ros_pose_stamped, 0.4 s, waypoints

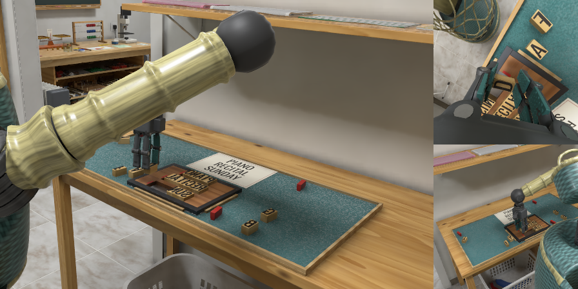R 554 -25 93, -9 -3 -100, 92 37 -9, 41. Camera -206 -1054 601, 67 66 -34, 71 -70 4
pose: {position: {x: 0.5539, y: -0.0252, z: 0.0932}, orientation: {x: -0.560, y: -0.827, z: 0.038, w: 0.028}}
gripper: {position: 0.0409}

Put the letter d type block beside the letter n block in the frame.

pose: {position: {x: 0.5669, y: -0.0951, z: 0.0788}, orientation: {x: -0.670, y: -0.739, z: 0.050, w: 0.043}}
gripper: {position: 0.0311}
